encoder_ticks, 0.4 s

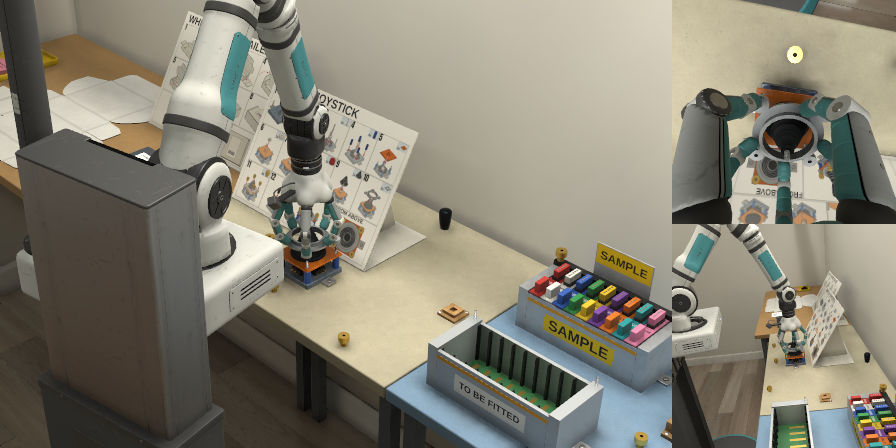R joints -12 31 124 0 25 -23, 474 87 893, 0 0 -100, 82 57 0, 89, tips 0 -53 146, 40 -14 146, 31 42 146, -31 42 146, -40 -14 147. Torso joints 746. Base. Camera -980 -1042 2034, 69 50 -52, 59 -81 0
1915,2400,3460,2049,2329,1785,89,0,-53,146,40,-14,146,31,42,146,-31,42,146,-40,-14,147,746,0,0,2048

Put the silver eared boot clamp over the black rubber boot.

1916,2409,3460,2050,2319,1782,74,0,-43,145,20,-7,139,19,26,142,-20,27,143,-20,-6,139,746,0,0,2048
